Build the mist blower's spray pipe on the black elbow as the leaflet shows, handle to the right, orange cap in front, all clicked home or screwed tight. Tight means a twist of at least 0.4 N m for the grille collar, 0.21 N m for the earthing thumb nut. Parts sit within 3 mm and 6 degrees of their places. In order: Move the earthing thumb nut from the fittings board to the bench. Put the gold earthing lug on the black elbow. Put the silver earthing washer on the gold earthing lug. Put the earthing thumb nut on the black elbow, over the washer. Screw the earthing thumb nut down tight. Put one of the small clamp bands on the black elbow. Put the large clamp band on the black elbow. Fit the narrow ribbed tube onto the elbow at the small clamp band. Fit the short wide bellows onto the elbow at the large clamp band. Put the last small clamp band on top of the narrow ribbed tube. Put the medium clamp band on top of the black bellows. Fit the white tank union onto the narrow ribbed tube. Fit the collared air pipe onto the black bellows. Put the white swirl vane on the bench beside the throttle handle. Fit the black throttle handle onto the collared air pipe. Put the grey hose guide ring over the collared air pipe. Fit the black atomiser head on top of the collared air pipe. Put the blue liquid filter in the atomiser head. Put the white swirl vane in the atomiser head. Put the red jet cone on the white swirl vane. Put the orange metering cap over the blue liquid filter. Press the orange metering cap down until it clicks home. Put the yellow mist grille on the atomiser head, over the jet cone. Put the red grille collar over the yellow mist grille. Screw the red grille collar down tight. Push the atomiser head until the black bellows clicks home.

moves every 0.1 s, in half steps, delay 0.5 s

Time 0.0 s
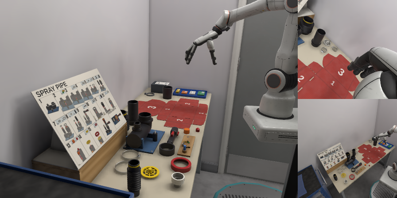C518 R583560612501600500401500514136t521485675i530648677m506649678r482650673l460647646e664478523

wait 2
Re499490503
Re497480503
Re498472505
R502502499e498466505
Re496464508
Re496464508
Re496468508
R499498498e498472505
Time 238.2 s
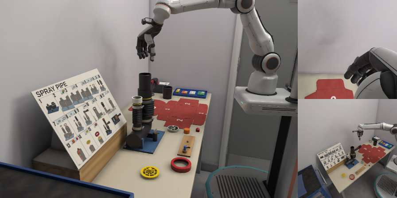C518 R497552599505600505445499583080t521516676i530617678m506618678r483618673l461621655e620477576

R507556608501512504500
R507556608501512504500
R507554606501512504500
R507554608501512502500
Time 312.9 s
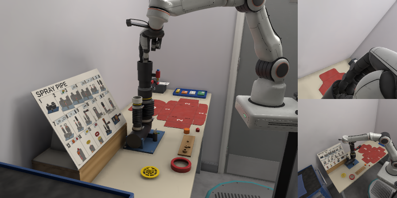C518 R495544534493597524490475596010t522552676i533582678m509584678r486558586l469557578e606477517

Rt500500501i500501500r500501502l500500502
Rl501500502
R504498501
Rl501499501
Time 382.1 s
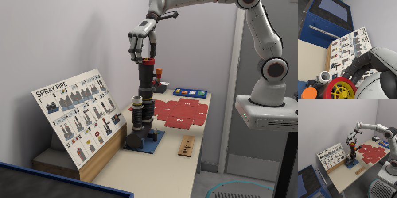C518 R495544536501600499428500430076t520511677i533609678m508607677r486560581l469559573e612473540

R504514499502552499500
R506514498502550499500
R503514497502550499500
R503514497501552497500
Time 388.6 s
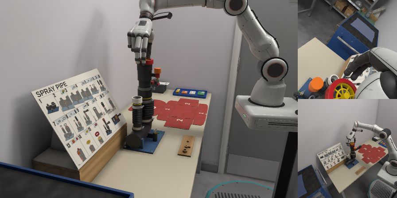C518 R495544536498600501480500402098t522507677i534626678m509626678r486557594l470556584e600481544

R504502499
R506500498501500497500
hold
hold
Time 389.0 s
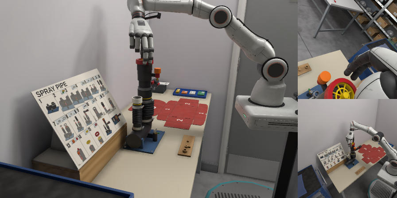C518 R495544536499600500521500402098t522507677i534626678m509626678r486557594l470556584e585495545

hold
Ri500497500m500497500
Ri500495500m500495500
R503498501m500495500
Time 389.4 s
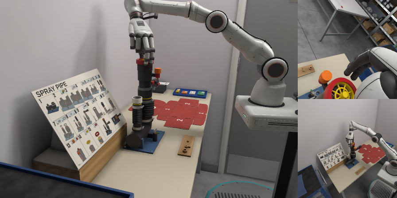C518 R495544536500600500526500403098t521507677i534626678m509626678r486557594l470556584e580500545

Ri500495500m500495500
Ri500495500m500495500
Ri500495500m500495500
Ri500495500m500495500
Ri500495500m500495500
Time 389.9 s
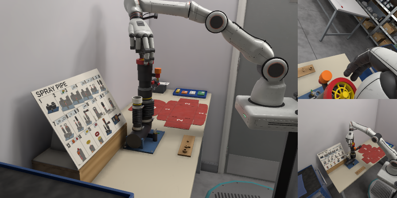C518 R495544536500600500526500403094t521507677i534622678m509622678r486557594l470556584e580500545

Ri500495500m500495500
Ri500495500m500495500
Ri500495500m500495500
Ri500495500m500495500
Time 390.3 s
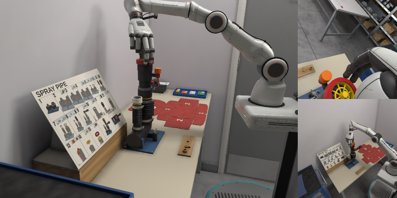C518 R495544536500600500526500403088t521507677i534616678m509616678r486557594l470556584e580501545

Ri500501500m500499500
Rt501520500i499492499m500493498r500500498l500500499
Rt502538497i499484497m499486496r500500496l500500496
Rt503549493i498477496m499479494r500500496l501500496
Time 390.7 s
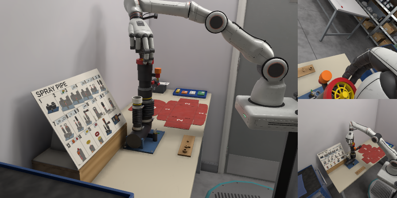C518 R495544536500600500526500403081t522506677i534609678m509609678r486557594l470556584e580501545

R504500501500504500500i498477495r500500496l501501496
R504504501500520500500t503548492i498475495m499477493r500500496l501501496
R502508499500536500500r500501496
R500512500498544501500r500501496l500501497
R501514502499556503500r500501496l500501497
R501514504499568503500
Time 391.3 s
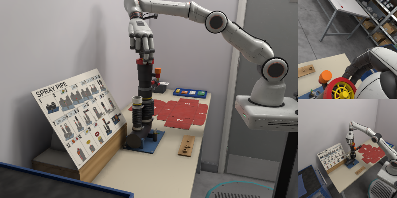C518 R495544536500600500526500403077t521510677i534609678m509608678r486557590l470556581e580501545

R503514503499576503500r499501497l500501497
R503514503501584502500
R503514501501584502500t505549492r499502498l500501498
R504514501499578503500
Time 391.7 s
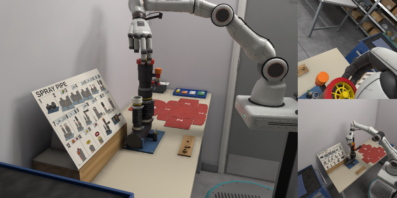C518 R495544535501600500504500400076t521510677i534608678m508607677r486557585l470557577e588491545

R504514501501572502500
R504514501501568502500i497476495m500478494r500502499
R504514501501560502500
R504514501503554501500
